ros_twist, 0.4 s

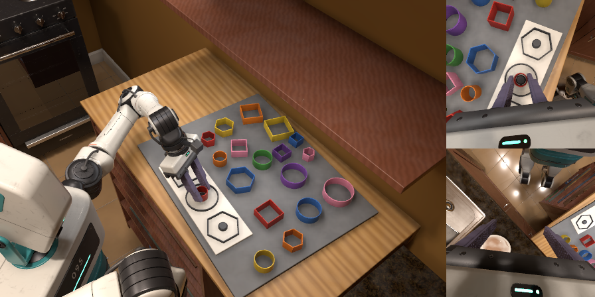R 418 -139 1173, 0 0 -100, 0 100 0, 128. L 346 326 950, 36 -10 -93, -26 -97 0, 36. Base. Camera 553 -322 1911, -14 64 -75, 98 21 0

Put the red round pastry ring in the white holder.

right_twist: {linear: {x: 0.000, y: 0.000, z: 0.000}, angular: {x: 0.00, y: 0.00, z: 0.00}}
right_gripper: {position: 0.128}
left_twist: {linear: {x: 0.000, y: 0.000, z: -0.010}, angular: {x: 0.00, y: 0.00, z: 0.00}}
left_gripper: {position: 0.051}
cmd_vel: {linear: {x: 0.000, y: 0.000}, angular: {z: 0.000}}
